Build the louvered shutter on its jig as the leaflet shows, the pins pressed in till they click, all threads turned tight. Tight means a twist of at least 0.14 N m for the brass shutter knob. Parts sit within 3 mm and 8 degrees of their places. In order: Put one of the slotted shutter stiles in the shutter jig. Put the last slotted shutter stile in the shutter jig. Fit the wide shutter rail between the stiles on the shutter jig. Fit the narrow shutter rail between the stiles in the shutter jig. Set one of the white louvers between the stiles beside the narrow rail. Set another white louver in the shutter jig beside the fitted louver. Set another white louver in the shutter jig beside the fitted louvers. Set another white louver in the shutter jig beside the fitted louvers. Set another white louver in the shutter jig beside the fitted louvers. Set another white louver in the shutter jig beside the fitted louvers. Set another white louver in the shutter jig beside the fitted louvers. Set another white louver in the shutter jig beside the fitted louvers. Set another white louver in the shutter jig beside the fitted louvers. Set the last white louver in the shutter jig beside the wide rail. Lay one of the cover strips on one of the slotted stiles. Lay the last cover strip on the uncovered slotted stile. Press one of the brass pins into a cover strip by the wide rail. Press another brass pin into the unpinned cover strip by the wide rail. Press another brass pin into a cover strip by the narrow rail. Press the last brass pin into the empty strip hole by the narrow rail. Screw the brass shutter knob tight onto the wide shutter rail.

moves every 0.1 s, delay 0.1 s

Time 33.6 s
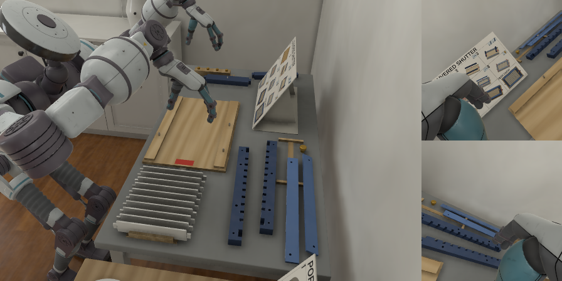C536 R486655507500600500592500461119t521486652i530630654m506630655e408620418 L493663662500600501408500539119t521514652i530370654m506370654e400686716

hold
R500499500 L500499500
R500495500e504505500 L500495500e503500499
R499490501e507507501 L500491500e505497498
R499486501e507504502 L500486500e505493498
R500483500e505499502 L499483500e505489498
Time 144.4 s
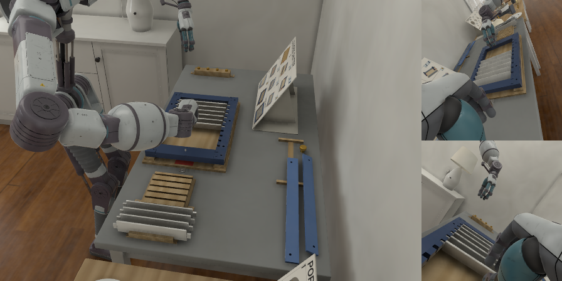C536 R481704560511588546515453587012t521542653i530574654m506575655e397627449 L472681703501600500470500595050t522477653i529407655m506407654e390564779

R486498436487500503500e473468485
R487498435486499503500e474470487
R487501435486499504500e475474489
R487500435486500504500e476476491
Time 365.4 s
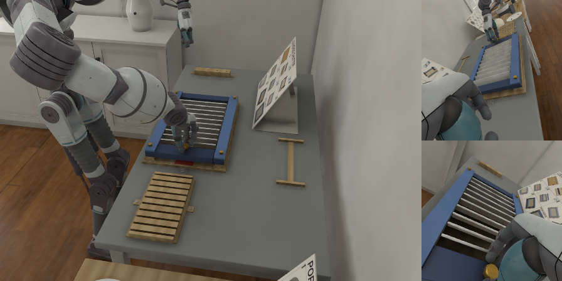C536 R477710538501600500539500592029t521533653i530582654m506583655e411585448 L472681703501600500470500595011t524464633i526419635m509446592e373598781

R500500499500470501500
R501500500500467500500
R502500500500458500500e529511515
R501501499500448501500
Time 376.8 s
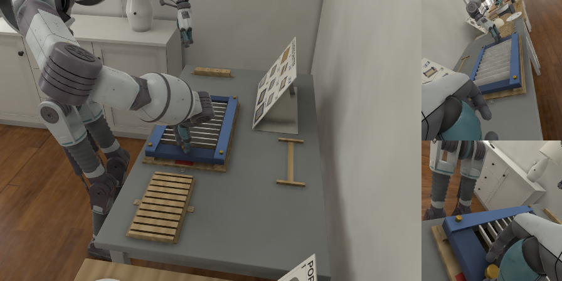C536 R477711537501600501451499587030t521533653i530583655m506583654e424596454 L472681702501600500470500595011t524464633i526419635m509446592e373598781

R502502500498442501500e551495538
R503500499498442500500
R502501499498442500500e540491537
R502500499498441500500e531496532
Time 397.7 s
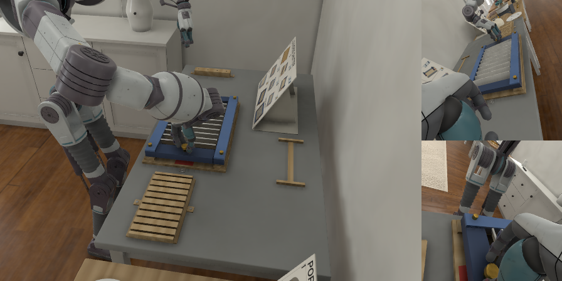C536 R477711537501600502424499565030t522533653i530583655m505583655e428600458 L472681702501600500470500595011t524464633i526419635m509446592e373598781

R503500499498442500500e546492538
R502501500498442500500
R503500500497442500500e536487534
R502501500497443500500
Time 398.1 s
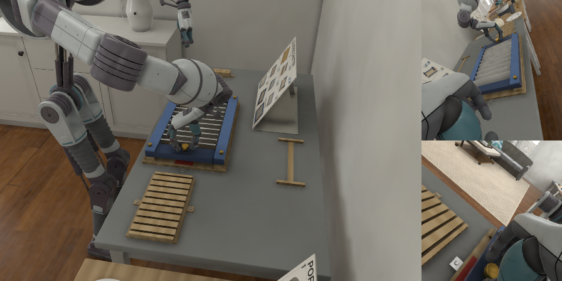C536 R478711537499600502401499489030t522533653i530583655m505583655e445598471 L472681702501600500470500595011t524464633i526419635m509446592e373598781

R503500499498453499500e521487523
R502500499498466499500
R501499499499481499500
hold
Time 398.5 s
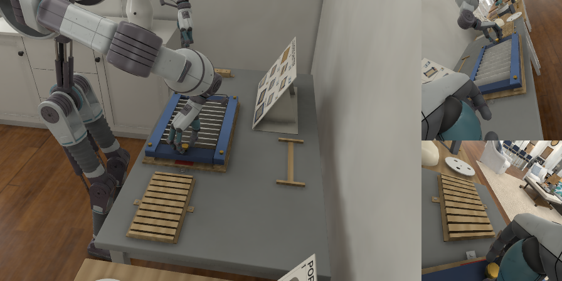C536 R478711537498600500424499435030t522533653i530583655m505583655e454593480 L472681703501600500470500595011t524464633i526419635m509446592e373598781

hold
hold
hold
hold
Rt500504500i500496500m500496500
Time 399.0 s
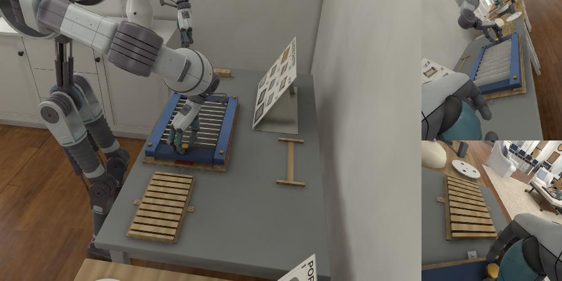C536 R478711537499600500426499433030t522533653i530583655m505583655e454593480 L472681702501600500470500595011t524464633i526419635m509446592e373598781

Rt500505500i500494500m500494500
Rt500505500i500494500m500494500
Rt500505500i500493500m500494500
Rt500500499i500498499m500498499
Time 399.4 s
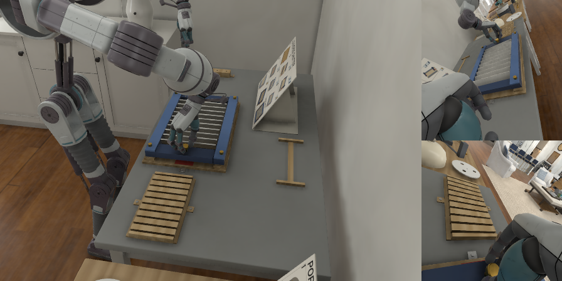C536 R478711537499600500426499433021t522537654i530578655m505578655e454593480 L472681702501600500470500595011t524464633i526419635m509446592e373598781

Rt501511497i500492497m501496498
Rt502523492i499485494m501492496
Rt503529490i499483494m501491496
R500500500500505500500t502522493i499487496m500493497
R500500500500514500500m500492497
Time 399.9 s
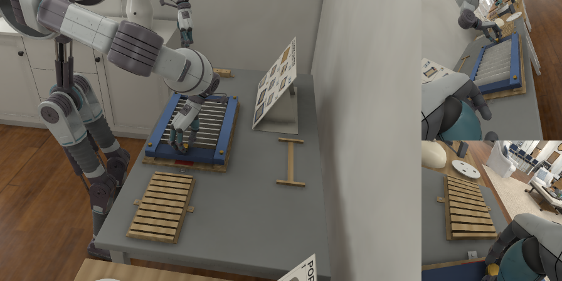C536 R479712537499600500425499433017t522539653i530576654m506577655e455593480 L472681702501600500470500595011t524464633i526419635m509446592e373598781

R499500500500527500500e492506491
R499500500500542500500i500486495
R498500500500552500500t502523493i500485495e478510477
R498500500500556500500t502526491i499483494m501491496
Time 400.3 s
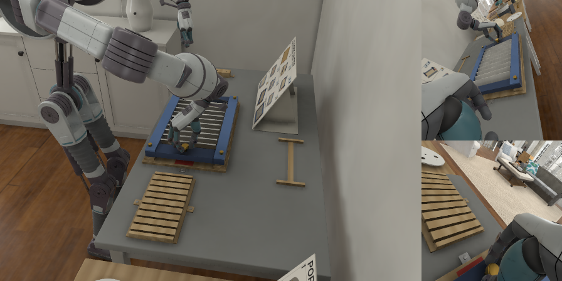C536 R478712537499600499404499473017t522539653i530576654m505577655e451596477 L472681702501600500470500595011t524464633i526419635m509446592e373598781

R498500500501557499500t503529489i499482493m501490495e466508468
R498500500501557499500t503530488i499481492m501489495
R498499501501556499500t503530489i499481493e456503465
R498499501501556499500
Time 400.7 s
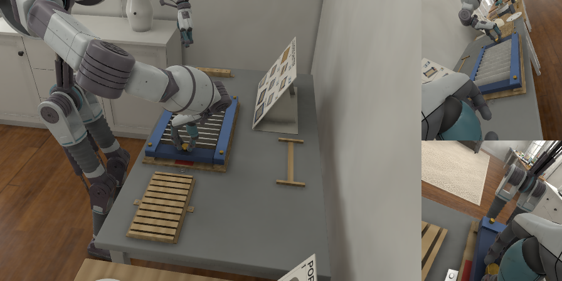C536 R478712537499600499414500552016t522539653i531575654m506577654e438599465 L472681702501600500470500595011t524464633i526419635m509446592e373598781

R498499502502557498500e450498467
R499499502502557498500
R499499502501552498500e454493475
R499499501501544499500
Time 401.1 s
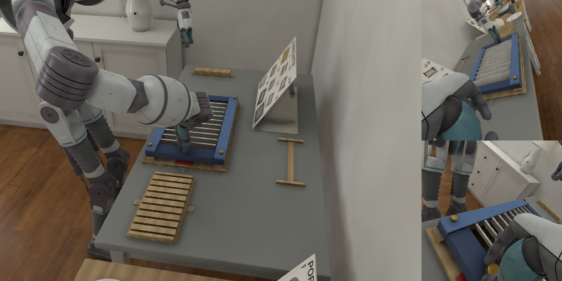C536 R477711537499600499478501598016t522539653i531575654m506577654e419599452 L472681702501600500470500595011t524464633i526419635m509446592e373598781

R500499501501537498500e474489487
R500500501501533498500
R500499501501528498500
R500499501501523499500
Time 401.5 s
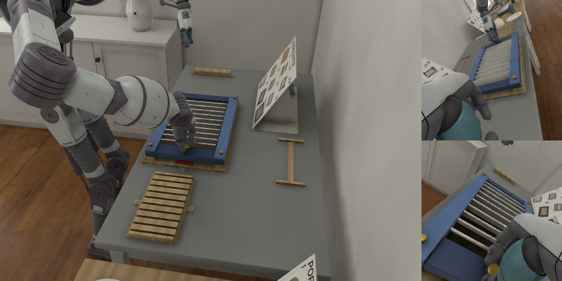C536 R477712537500600499525501597016t522539653i531575654m506577654e408594447 L472681702501600500470500595011t524464633i526419635m509446592e373598781

R500499501500520500500e492496497
R499499502500520500500e484509495
R499500502500520499500t502526490i499483494m501490496
R499500501501522499500t502520493i499488496m501492497
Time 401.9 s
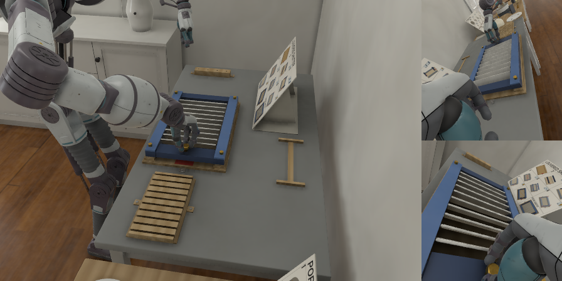C536 R477711538500600499557501582016t522540653i531575654m506577654e403594445 L472681702501600500470500595011t524464633i526419635m509446592e373598781

R500500500501525500500t502524492i499486495m501491496
R500500500500526500500t503527490i499484494m501489496
R501500501499526499500t503530489i498481493m501488495
R501500500500529499500
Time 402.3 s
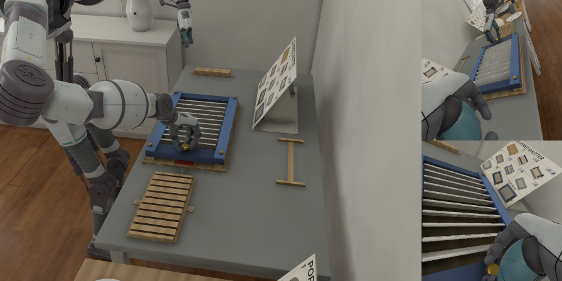C536 R477711538499600499581501558016t522539653i531575654m506577655e395603443 L472681702501600500470500595011t524464633i526419635m509446592e373598781

R501500500500535499500e496524503
R501500500500540499500t504530489
R501500500499546500500
R501500499499552500500e528533518
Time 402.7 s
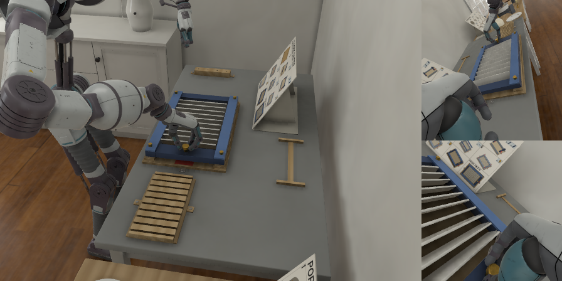C536 R478711538500600500599500511016t520539653i530574654m506577655e392613444 L472681702501600500470500595011t524464633i526419635m509446592e373598781

R502500499499556500500
R501500498499558500500t508530488i500484493m500486494e543539530
R500500497498550501500
R499500496498538501500t511530489i499487495m500484493
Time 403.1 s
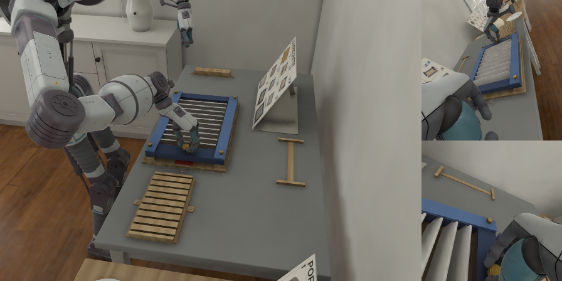C536 R479711539500600502584500446015t517540652i530571653m506580655e405628453 L472681703501600500469500595011t524464633i526419635m509446592e373598781

R498500496498523501500
R496501496498511501500t504527490m501481493
Rt497521492m501480492
Rt496521491i500489495m501485494
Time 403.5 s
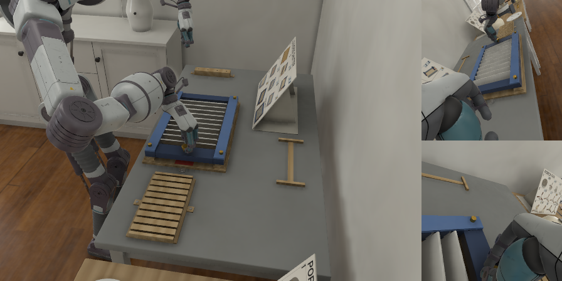C536 R480711538501600500559499419002t529550650i529565651m505578655e413636460 L472681703501600500470500595011t524464633i526419635m509446592e373598781

R494501497i500488495m501484494
Rt496517493i500492497m501487495
Rt494502499i499505501m501496497
Rt493486502i500517503m501505498
Rt492481503i500521503m501508499
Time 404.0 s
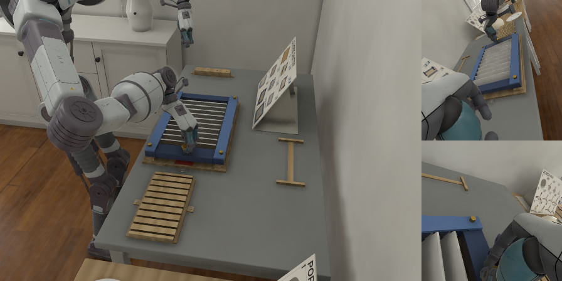C536 R480711538501600499559499419004t529549651i530567652m505579655e413636460 L472682703501600500470500595011t524464633i526419635m509446592e373598781

Rt490478502i500519502m500508499
Rt492484501i500508501
Rt498495500m500501500
Rt501501500i500499500
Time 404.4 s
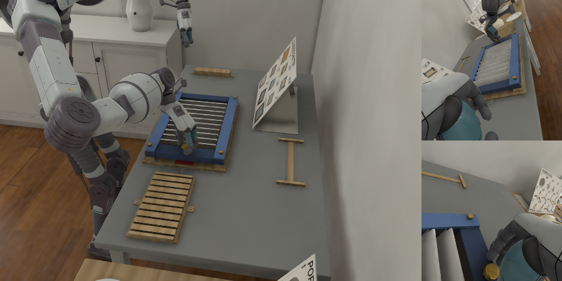C536 R478711537500600499558499419041t519526653i530588655m506587654e412636459 L472681702501600500470500595011t524464633i526419635m509446592e373598781

R500492501t502504500e503494499
R500480500e503489497
R502471496500498500500t501502500e500484493
R505472492500496501500e496482490
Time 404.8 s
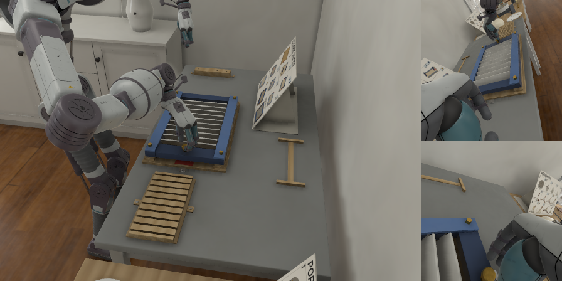C536 R479706537500600499559499419037t521529653i530587655m506587654e413634459 L472681702501600500470500595011t524464633i526419635m509446592e373598781

R503478485500492501500e485478483
R495485477500487500500e469474476
R485491472500480500500e451470468
R478492469500473500500e436463466
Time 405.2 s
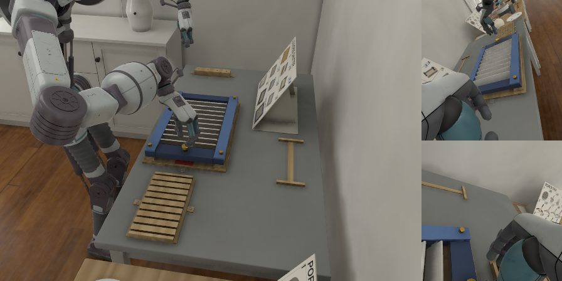C536 R479698532499600499567500426036t521530653i530587655m506587654e407625453 L472681703501600500470500595011t524464633i526419635m509446592e373598781

R475491470501468500500e427457468
R474490472501466500500e422455474
R474492474501466500500e423457481
R475491474501467499500
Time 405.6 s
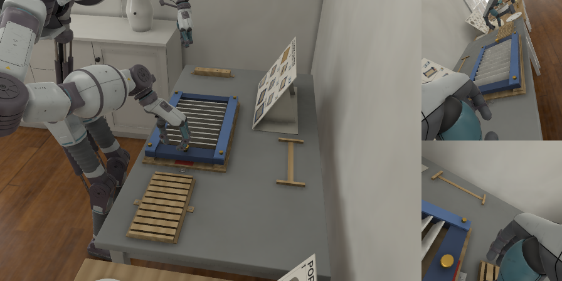C536 R468694519499600498594500466036t521530653i530587655m506587654e380610441 L472681702501600500470500595011t524464633i526419635m509446592e373598781

R474493474501467500500
R474491474501467500500
R476492476501470500500
R480493480502474500500
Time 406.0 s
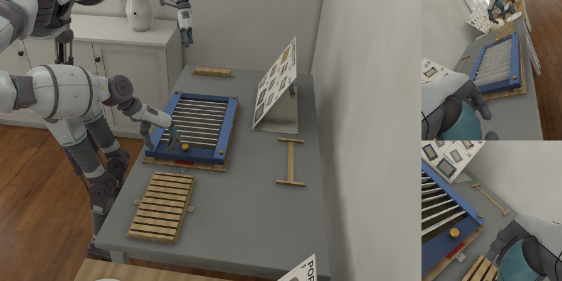C536 R457691509500600498599500512036t521530653i530587655m506587654e352594438 L472681702501600500470500595011t524464633i526419635m509446592e373598781

R483494482502477500500
R485494483501479500500e479478504
R485495484500480501500e487478503
R484496485500480501500e492478503
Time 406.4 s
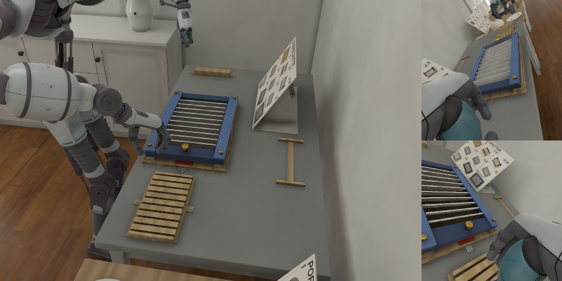C536 R450688502501600499591500542036t521530653i530587655m506586654e338585440 L472681702501600500470500595011t524464633i526419635m509446592e373598781

R485494484501481500500
R483495482501481501500
R480493479500481501500
R478493478500482501500
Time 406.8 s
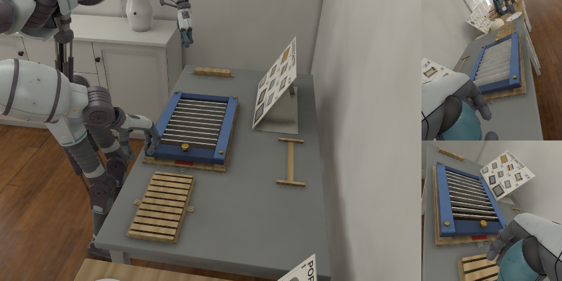C536 R443686495500600499575500566036t521530653i530587655m506586654e334577442 L472681702501600500470500595011t524464633i526419635m509446592e373598781

R477492478500486500500
R477492477501490500500
R483494484
R492498493500498501500
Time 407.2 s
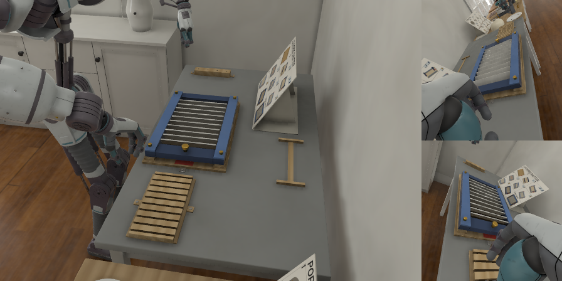C536 R434682486502600500562499578036t521530653i530587655m506586654e327571445 L472681702501600500470500595011t524464633i526419635m509446592e373598781

hold
R501501500
hold
hold
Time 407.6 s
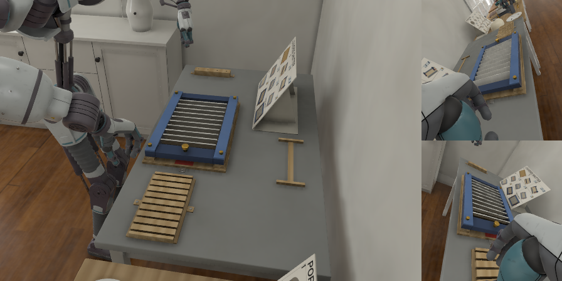C536 R433682486501600500561500579036t521530653i530587655m506586654e325571445 L472681702501600500470500595011t524464633i526419635m509446592e373598781

hold
hold
hold
hold
hold
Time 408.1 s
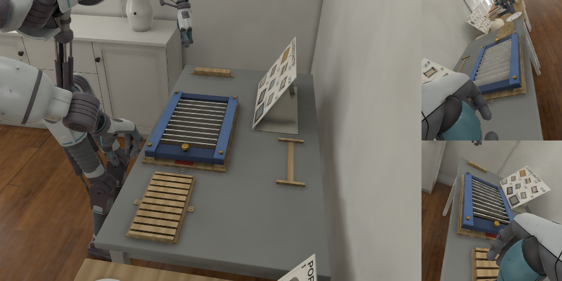C536 R433682486501600499561500579036t521530653i530587655m506586654e325571445 L472681702501600500470500595011t524464633i526419635m509446592e373598781

hold
hold
hold
hold
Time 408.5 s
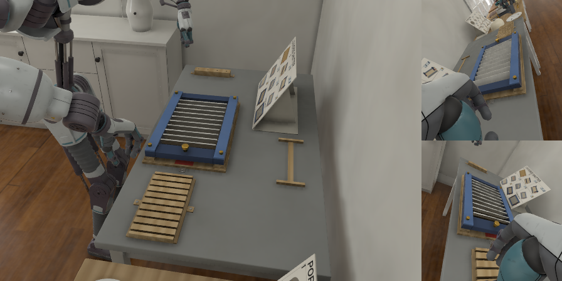C536 R433682486501600500561500579036t521530653i530587655m506586654e325571445 L472681702501600500470500595011t524464633i526419635m509446592e373598781

hold
hold
hold
hold
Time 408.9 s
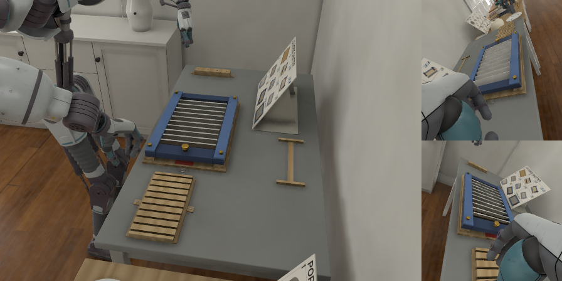C536 R433682486501600500561500579036t521530653i530587655m506586654e325571445 L472681702501600500470500595011t524464633i526419635m509446592e373598781

done
